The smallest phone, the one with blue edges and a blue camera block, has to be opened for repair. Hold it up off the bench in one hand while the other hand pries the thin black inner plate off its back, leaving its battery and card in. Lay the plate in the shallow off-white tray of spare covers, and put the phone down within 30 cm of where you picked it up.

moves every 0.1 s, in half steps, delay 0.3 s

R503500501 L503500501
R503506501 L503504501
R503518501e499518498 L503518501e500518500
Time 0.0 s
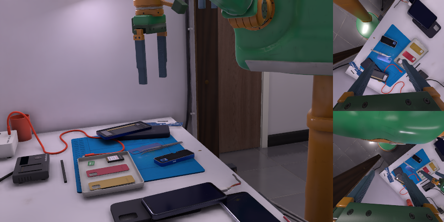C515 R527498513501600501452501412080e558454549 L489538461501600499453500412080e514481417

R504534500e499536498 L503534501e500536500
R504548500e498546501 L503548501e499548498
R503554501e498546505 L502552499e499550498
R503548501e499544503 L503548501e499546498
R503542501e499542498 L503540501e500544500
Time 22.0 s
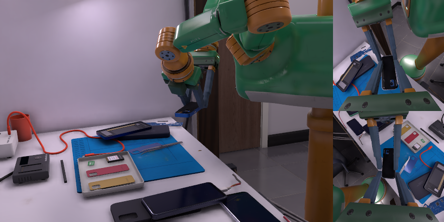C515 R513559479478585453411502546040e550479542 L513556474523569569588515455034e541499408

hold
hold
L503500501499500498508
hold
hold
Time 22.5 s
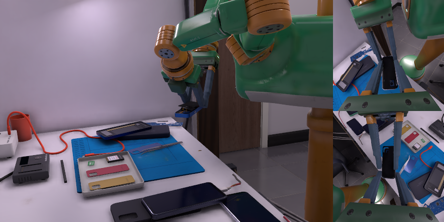C515 R513559479478586453411503546040e550479542 L513555474524569569588514455033e541500408

hold
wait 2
L501494502497500497500
L499490503495500491500
L494484496493500488500
L486478486496500489500
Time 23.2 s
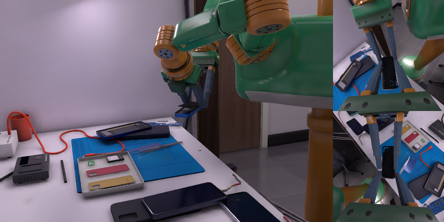C515 R513559479478586453411502546040e550479542 L513555474525569568588513455033e540500408

L473478469496496491500
L458486456497490493500
L439508446497482497500
L422530442496474500500
L414540438496470501500
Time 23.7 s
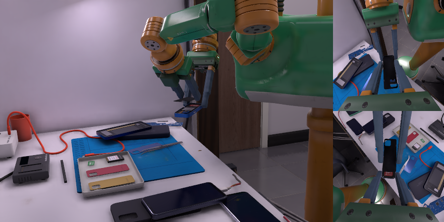C515 R513559480478586453411502546040e550479542 L510551471531569565589503455033e536500409

L414542437494470502500
R496496501 L414544438494468502500
R490490502500498500500 L414544437494468502500
R482486503 L413544435494468502500
R477482502 L414544437494468502500
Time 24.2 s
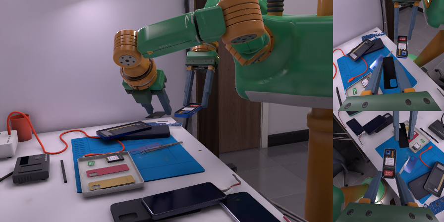C515 R513559479478586453411502546040e550478542 L490558456518570569597499475033e529504409

R479484502 L423540444496472501500
R485488501 L437532453496476501500
R494492502 L463518471
R501496502499498503500 L488506490496494501500
hold
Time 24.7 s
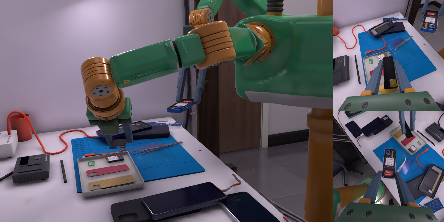C515 R508556480479586453411503545040e548481545 L468568440500571570600498501033e517515411

hold
hold
hold
L503500503
hold
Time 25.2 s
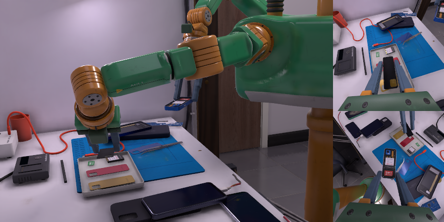C515 R507555480478585453410502545040e548481545 L463571436496572569600499508033e513519413

hold
hold
L503518503
L503538503
L503548501
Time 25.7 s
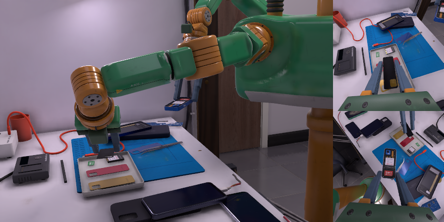C515 R507555480478585453410502545040e548481545 L463571437496572569600499508033e513519413

L502546499
L504534500
L504520500498500501510
L503508503498500501509
hold
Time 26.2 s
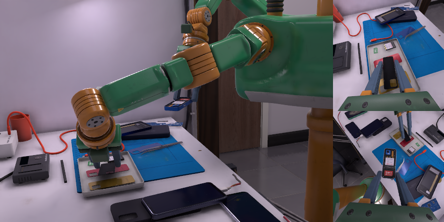C515 R507555480478585453410502545040e548481545 L463581437496572569600499507033e511523415

hold
L504498500
hold
hold
hold
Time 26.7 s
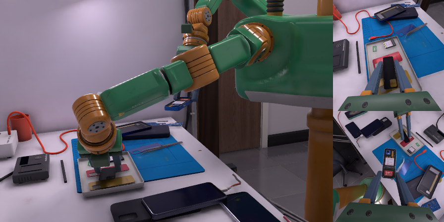C515 R507555480478585453410502545040e548481545 L463583437496573569600499507034e511524415

hold
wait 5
L508470505500502500500
L515440511498504501520
L535428525492512501500
L558432540488522502500
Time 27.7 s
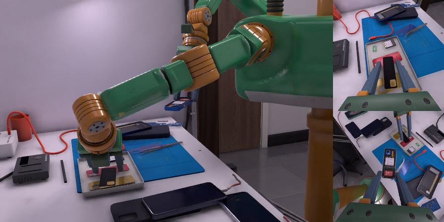C515 R507555480478585453410502545040e548481545 L463582437496573569600499507042e511524415

L573434551485528501500
L579438556484532502500
L580442557484534502500
L580442557484534502500
L582440557484534502500
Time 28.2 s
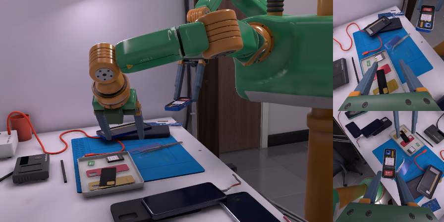C515 R507555480478585453410502544040e548481545 L475565445505579561600500491062e521509410

L580442553485534499500e510484503
L570448548487530499500e497494503
L555458539489524500500
L535476523496514500500
hold
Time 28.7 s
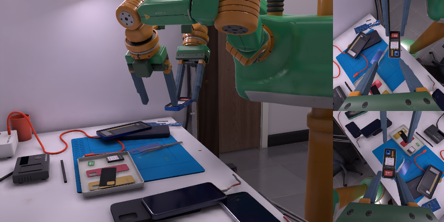C515 R507555480478585453410502545040e547481545 L494550459518588543593499463062e529499410

hold
hold
L503498503
hold
hold
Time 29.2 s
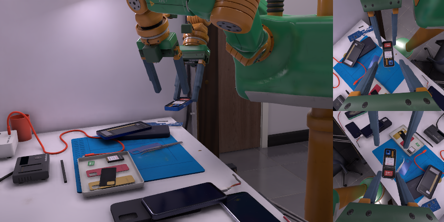C515 R507555480478585453410502545040e547481545 L499546463522590539590498456062e528499411

hold
hold
hold
L502500499
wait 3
L503516501
L503532503
L504538505
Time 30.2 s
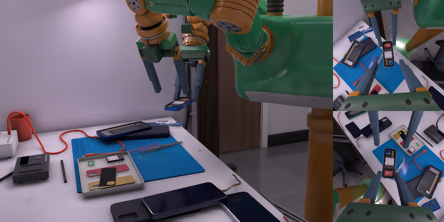C515 R507555480478585453410502545040e547481545 L500546463522590539589498455062e528499411

L506536504
L505528502
L503518503
L503510501
hold
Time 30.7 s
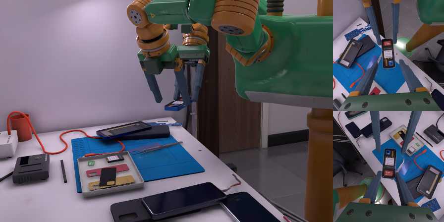C515 R507555480478585453410502545040e547481545 L500553463522589539589497455062e528500410

hold
L503498501500500500460
L503498501500500500460
L503500501500500500460
L503500501500500500490
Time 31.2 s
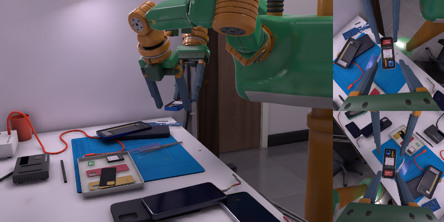C515 R507555480478585453410502545040e547481545 L500556464522590539589498455062e528500410

L503500501500500500490
L503498501500500500490
hold
hold
R503500501500500500500
hold
L503500501
hold
hold
R503500501500500500515
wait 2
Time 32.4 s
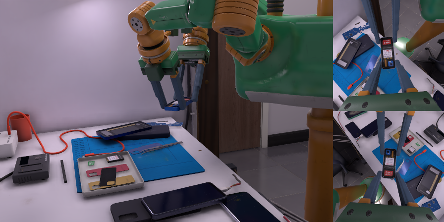C515 R507555480478585453411502545040e547481545 L500556464522589539589497455039e528500410

hold
R503498501
R508492510
R512486521 L502502499
R516474530 L494520485499504503500
R517462534 L488540468499508503500
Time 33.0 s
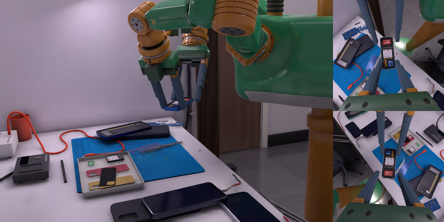C515 R507555480479585453411502545055e547481545 L500556464522589539589497455039e528500410

R517454532 L482560451500512504500
R514454525 L477570440498514505500
R509470514 L478576442498512505500
R504488505 L482574451498510505500
R503498501 L488566468497508503500
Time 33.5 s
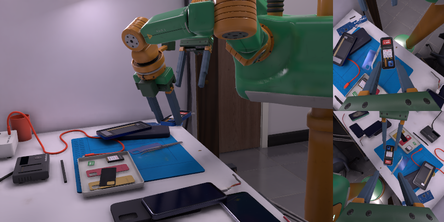C515 R510546488478585452411502545055e553478553 L497565456524589538586499450039e528502410

L495556482
L500540496
L502524499499500503517
L503510501
hold
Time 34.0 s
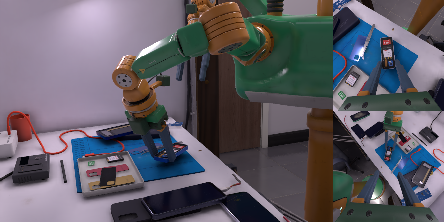C515 R511543489479585453411502545055e555477555 L494582447525590536583500444039e523507410

hold
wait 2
L502478499
L501452497
L498422494
L496406491
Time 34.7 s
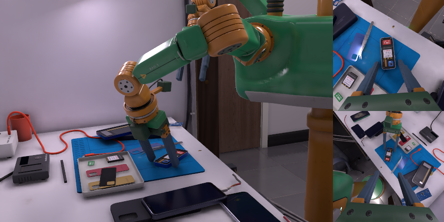C515 R511543489479585453411503545055e555477555 L494584447524590536583500444056e523508410

L495404487
L496418489
L499448492
hold
hold
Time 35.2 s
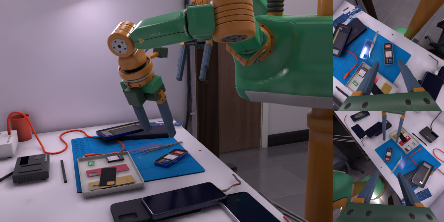C515 R511543489479585453411503545055e555477555 L492563445523591535583500444056e527503410

hold
hold
hold
hold
hold
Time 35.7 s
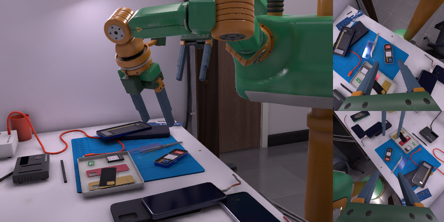C515 R511543489479585453411503545055e555477555 L492559444524590536583500444056e527502410

hold
hold
hold
hold
hold
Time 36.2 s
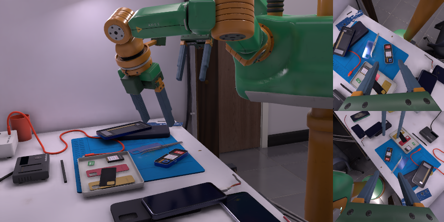C515 R511543489479585453411503545055e555477555 L492559444524590536583500444056e527502410

done
